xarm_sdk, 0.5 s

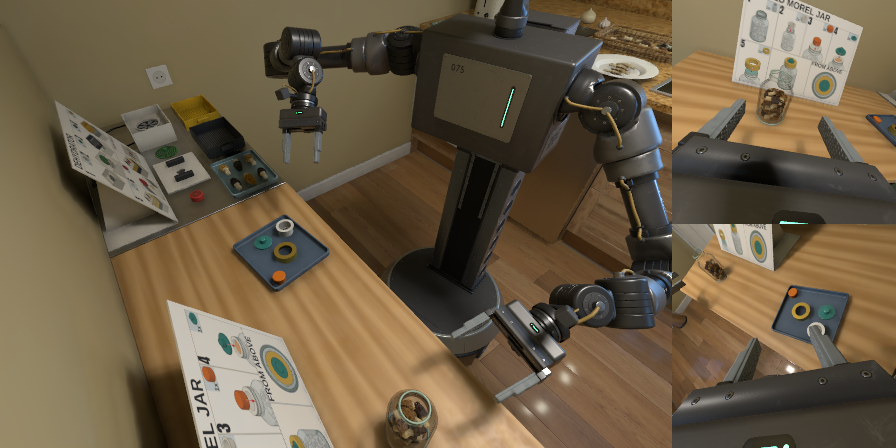R 491 -256 1072, 58 45 -68, 49 -86 -15, 68. L 623 314 984, 90 -38 -22, -38 -92 6, 102. Base. Camera 964 339 1585, -50 -51 -70, -69 72 -4
right.set_servo_cartesian([491.0, -255.6, 1072.1, -167.2, -45.7, 20.5])
right.set_gripper_position(528)
left.set_servo_cartesian([622.8, 314.1, 984.1, 165.7, -76.9, -8.3])
left.set_gripper_position(788)
base.move(0.0, 0.0, 0.0)

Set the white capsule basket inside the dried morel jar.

right.set_servo_cartesian([557.9, -262.2, 971.0, -178.9, -35.9, -0.8])
left.set_servo_cartesian([655.2, 303.8, 941.5, 179.2, -79.9, -17.1])
base.move(0.1, 0.0, 0.0)
